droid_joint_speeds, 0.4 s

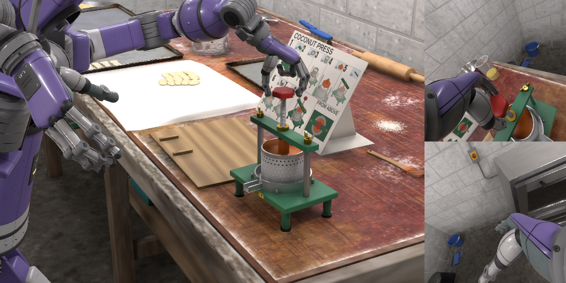R joints 90 131 -28 122 105 -76 114, 302 -458 1324, 72 32 -61, 12 -93 -34, 96, tips 15 -12 123, 21 106 124, 4 106 125, -13 107 122. L joints 107 56 -68 97 64 -79 41, 584 270 1110, 0 0 -100, -100 -4 0, 58, tips 15 -11 124, 24 -83 125, 6 -83 126, -10 -40 66. Torso joints 462. Base. Camera 470 -1335 1678, -3 92 -40, 100 3 -3

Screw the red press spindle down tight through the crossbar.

[0.00, 0.00, 0.01, 0.00, 0.00, 0.00, 0.00, 0.00, 0.000, 0.000, 0.000, 0.000, 0.000, 0.000, 0.000, 0.000, 0.000, 0.000, 0.000, 0.000, 0.12, -0.43, -0.15, -0.16, -0.47, -0.99, 1.58, 0.52, 0.000, -0.009, 0.000, 0.000, 0.019, 0.000, 0.000, 0.022, 0.000, 0.000, 0.000, 0.000, 0.000, 0.000, 0.000, 0.000]
